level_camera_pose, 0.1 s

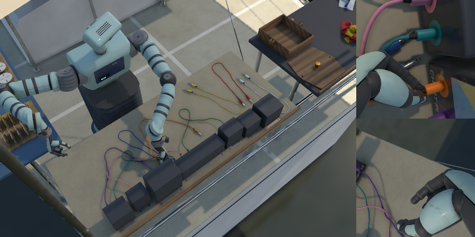R -576 1408 732, 87 49 -5, -44 71 -55, 18, tips 13 18 105, 13 61 105, 5 37 62. L -132 1588 724, -8 34 -94, -37 -88 -29, 0, tips 10 -34 105, 14 -46 106, 6 -37 53. Base. Camera 1628, -3 84 54, 100 3 0
R356852433587549495456571445018t500500500i500500500m500500500 L467897431492534406463412471000t500500500i500500500m500500500 B500500500

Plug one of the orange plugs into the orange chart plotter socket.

R356852433587550495456571445018 L468897430493533406462412472000t504490497i502512496
